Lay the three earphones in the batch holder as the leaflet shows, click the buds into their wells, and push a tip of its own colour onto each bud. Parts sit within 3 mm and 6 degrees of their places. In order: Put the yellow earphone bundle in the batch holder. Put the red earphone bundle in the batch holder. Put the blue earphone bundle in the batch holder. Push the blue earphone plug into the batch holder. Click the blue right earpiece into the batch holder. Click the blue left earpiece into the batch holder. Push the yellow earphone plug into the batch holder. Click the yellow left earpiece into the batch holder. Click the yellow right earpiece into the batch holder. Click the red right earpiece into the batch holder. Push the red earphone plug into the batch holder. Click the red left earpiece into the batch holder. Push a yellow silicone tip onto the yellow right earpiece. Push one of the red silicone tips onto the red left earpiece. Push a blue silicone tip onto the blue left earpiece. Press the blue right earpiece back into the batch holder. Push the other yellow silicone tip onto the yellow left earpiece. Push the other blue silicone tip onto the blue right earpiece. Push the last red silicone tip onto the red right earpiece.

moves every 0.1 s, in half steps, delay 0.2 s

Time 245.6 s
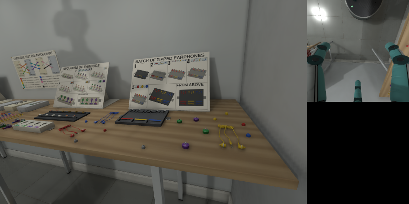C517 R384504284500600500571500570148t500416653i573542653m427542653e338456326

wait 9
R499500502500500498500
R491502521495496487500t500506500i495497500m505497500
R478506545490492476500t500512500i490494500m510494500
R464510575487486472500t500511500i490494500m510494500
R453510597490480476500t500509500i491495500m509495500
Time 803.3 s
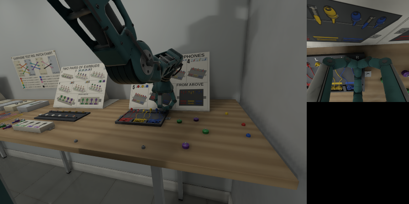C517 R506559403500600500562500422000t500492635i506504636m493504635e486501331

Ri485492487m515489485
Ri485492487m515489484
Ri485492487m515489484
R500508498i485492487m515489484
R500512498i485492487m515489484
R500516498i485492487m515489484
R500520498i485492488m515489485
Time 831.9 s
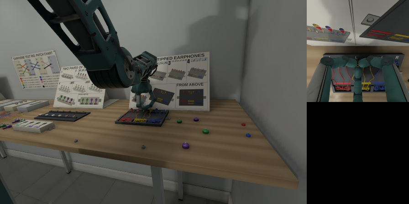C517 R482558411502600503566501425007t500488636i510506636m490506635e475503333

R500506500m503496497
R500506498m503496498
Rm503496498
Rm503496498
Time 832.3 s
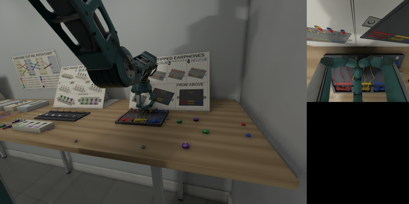C517 R482558412502600504566502425007t500488636i510506636m490506635e475503333

Rm503496498
Rm503496498
Rm503496498
Rm503496498
Rm503496498
R498500500m503496498
R496496501m503496498
R496500501m503496497
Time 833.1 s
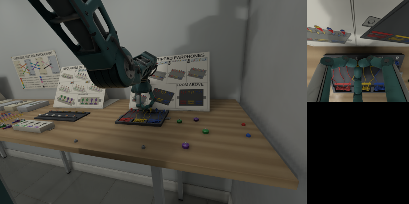C517 R482558412502600504566502425007t500488636i510506636m490506635e475503333

R498504500m503496497
R500506498m503496497
R500506498m503496497
Rm503496497
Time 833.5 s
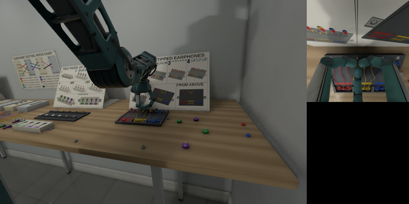C517 R482558412502600503566501425007t500488636i510506636m490506635e474503333

Rm503496498
Rm503496498
Rm503496498
Rm503496498
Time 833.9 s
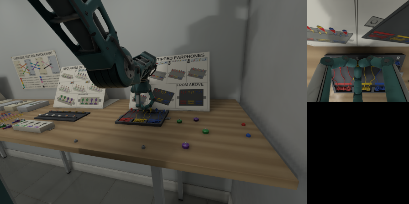C517 R482558412502600504566502425007t500488636i510506636m490506635e474503333

Rm503496498
Rm503496498
R500500498m503496498
R499496496m503496498
R497500497i497497497m503496497
R500504498m503496497
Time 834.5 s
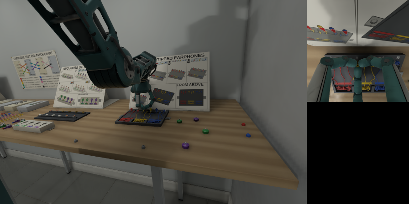C517 R481558412502600503567502425006t500488636i510506637m490506636e474503333

R500506500m503496497
R500506500m503496497
R500506500m503496497
Rm503496498
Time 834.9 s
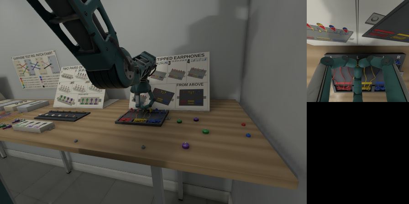C517 R481558411502600504566502425007t500488636i510506636m490506635e474503333

Rm503496498
Rm503496498
Rm503496498
Rm503496498
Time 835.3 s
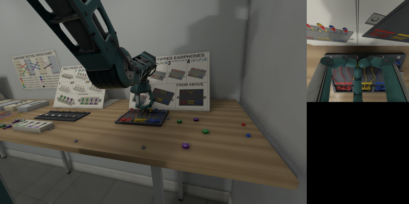C517 R481558411502600504566502425007t500488636i510506636m490506635e474503333

Ri497497498m503496498
R500500498m503496498
R501496496m503496498
R501500498m503496497
R502504500m503496497
R500504500m503496497
R500504500m503496497
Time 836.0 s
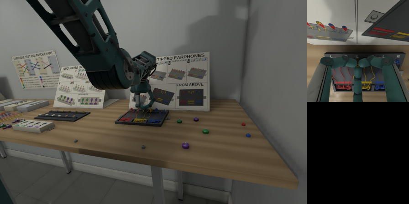C517 R481558411502600503566501425007t500488636i510506636m490506636e474503332

Rm503496497
Ri497497498m503496497
Ri497497498m503496497
Ri497497498m503496497
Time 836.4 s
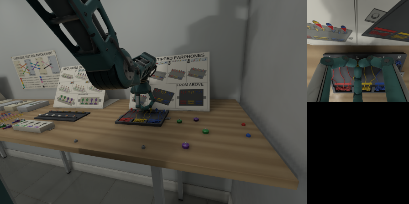C517 R481559411502600503566501425006t500488636i510506636m490506636e474503332

Ri497497498m503496497
Ri497497498m503496497
Ri497497498m503496497
R500504500i497497498m503496497
R500506500i497497498m503496497
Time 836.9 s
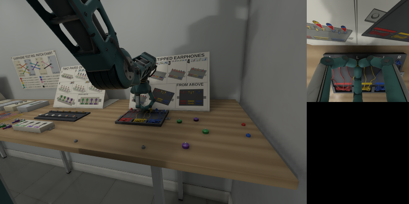C517 R481559411502600503567501425006t500488636i510506636m490506636e474503332

R500508500i497497498m503496497
R500510500i497497498m503496497
Ri497497498m503496497
Ri497497498m503496498
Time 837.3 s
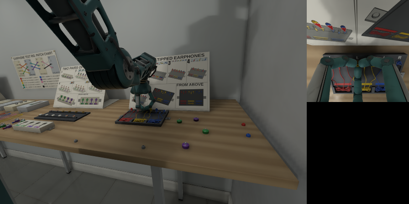C517 R481560411502600504566502425007t500488636i510506636m490506635e474503332

Ri497497498m503496498
Ri497497498m503496498
Ri497497498m503496498
Ri497497498m503496498
Ri497497498m503496498
R500504500i497497498m503496498
R500500500i497497498m503496498
R500496500i497497498m503496498
R500494500i497497498m503496497
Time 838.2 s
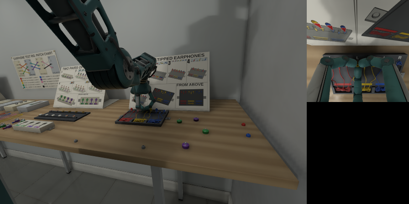C517 R481560411502600504566502425007t500488636i510506636m490506635e474503332

R500494500i497497498m503496497
Rt500503498i497497498m503496497
R500496500i497497497m503496497
Ri497497497m503496497
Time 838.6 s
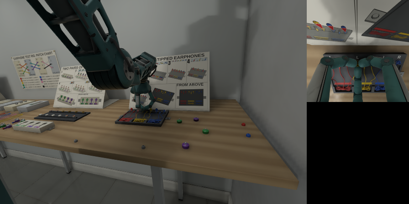C517 R481559411502600503567501425006t500488636i510505637m490506635e474503332

Ri497497497m503496497
Ri497497497m503496497
Rt500502499i498498498m502497498
Rt500501499i499499499m501499499
R500498500t500499500i501500500m499500500
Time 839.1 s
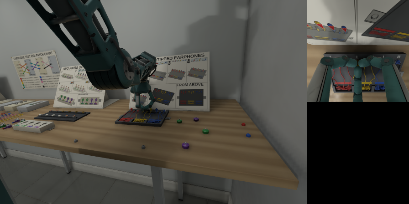C517 R481559411502600503567501425006t500488636i510505637m490506635e474503332

Rt500498500i501501500m499501500
Rt500497500i502501500m498501500
Rt500497500i504502500m497502500
Rm498501501
hold
R500498498t500499500
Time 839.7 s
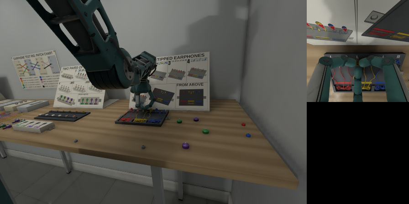C517 R481558411502600503566502425011t500486636i511507637m488507635e474503332

Rm499500500
R500496500
R500492500
R500490500
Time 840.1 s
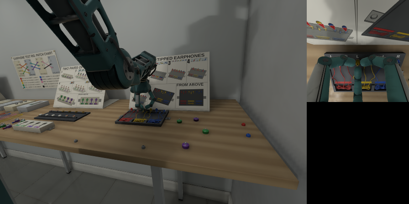C517 R481558411502600503566502425014t500484636i514508637m487508636e474503332

R500494500
hold
hold
R519480485501490498500t500496500i503502500m497502500
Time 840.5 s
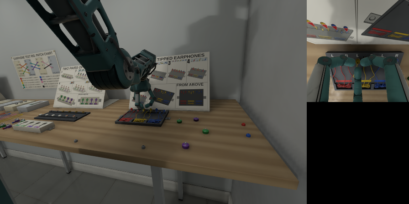C517 R481557411502600503566502425015t500484636i514508637m486508636e474503332

R539462467505478497500
R563464447512458491500
R578480433518442483500
R582488432524432473500
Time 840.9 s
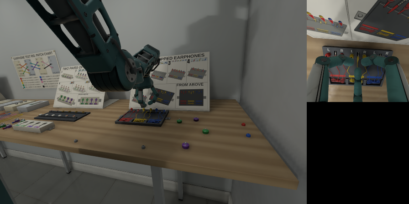C517 R487552407503600507574502433021t500481636i516509637m484509636e476504330

R576490435526430464500
R567492439522432455500
R564494442518434450500
R561494447515436445500
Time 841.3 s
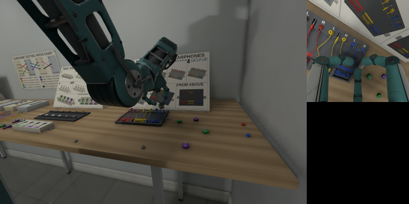C517 R503549393516594529596491474022t500480636i517510637m483510636e479510319

R561494447509438440500
R559496448502440437500
R561496447494444437500
R563500449484444438500
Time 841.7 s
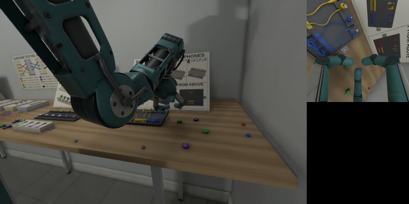C517 R516547383534580549587454515022t500480636i517510637m483510636e477514308

R565504448474444441500
R567508448464444447500
R567510448454446456500
R570508449446446466500
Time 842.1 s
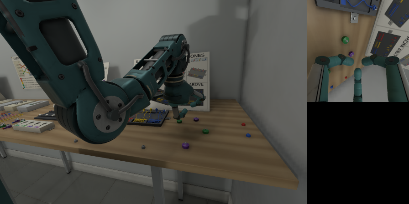C517 R530547372543570557547429552022t500480636i517510637m483510636e474516301

R570508449442446474500
R572508451439446487500
R570508451435446498500
R572508451437446512500
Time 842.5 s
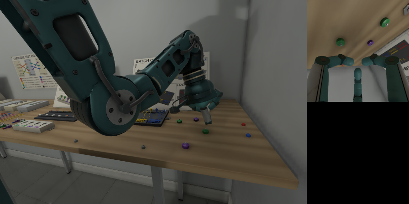C517 R545549359537583542500454589022t500480636i517510637m483510636e481514305

R572508452440446522500
R571508453449452526500
R565508456457458526500
R549514465472472522500
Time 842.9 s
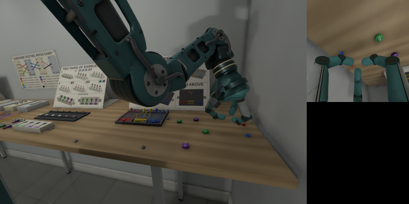C517 R557551350516597517471488595022t500480636i517510637m483510636e492508313

R531516477483486515500
R514512488493494506500
R506504499498498500500
hold
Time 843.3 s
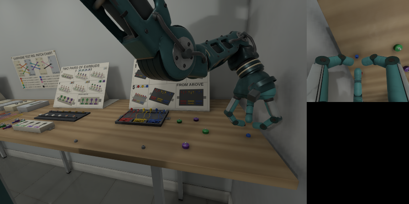C517 R566554342500600501456499590022t500480636i517510637m483510636e505499318

hold
hold
hold
R500526502
R503548503
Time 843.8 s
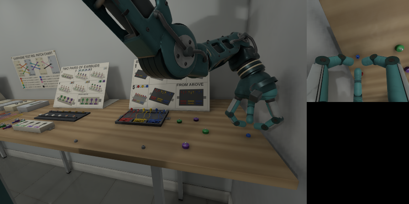C517 R566555342500600500455500589022t500480636i517510637m483510636e506498318

R500552502
R500536502
R500520500
hold
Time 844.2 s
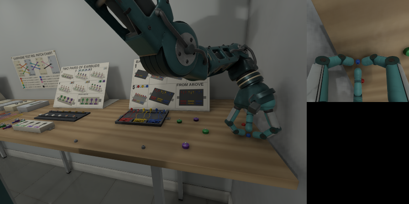C517 R566563343500600500455500589022t500480636i517510637m483510636e506497319

Rt500500501
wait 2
R500506500t500500501
R500508500
hold
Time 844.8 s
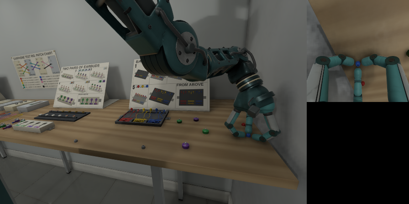C517 R567564343500600500455500589022t500481636i516509636m483510636e507497319

Rm500500501
Ri501501501
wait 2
Rt500504501i496498501m504498501
hold
Rt500504500m504498500
Rt500504500i496498500m504498500
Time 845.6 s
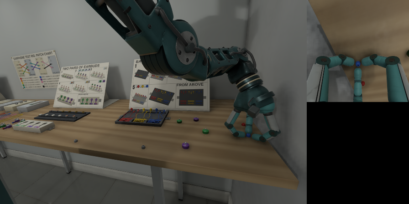C517 R567564343500600501455500589020t500482636i516509636m484509636e507497319

Rt500504500i496498500m504498500
Ri496498501m504498501
Rt500499501i501500501m500500501
Rt500500499i498499498m502499498
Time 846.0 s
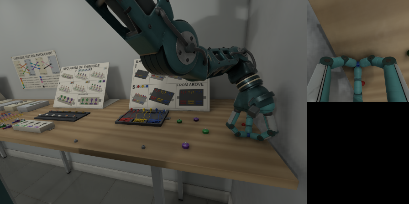C517 R567564343500600501455500589009t500488636i511506636m489506636e507497319

Rt500502498i497498497m503498497
hold
hold
Ri497498499
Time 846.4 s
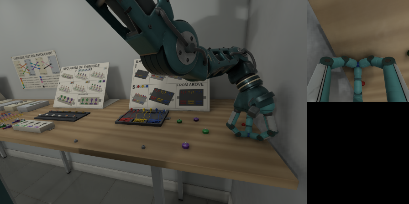C517 R567564343500600501455500589007t500488635i510506635m490506635e507497319

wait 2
R498470499
R493438504499498502500
R473432525500486500500
R447452551500472500500
R427476568500460500500i497498498
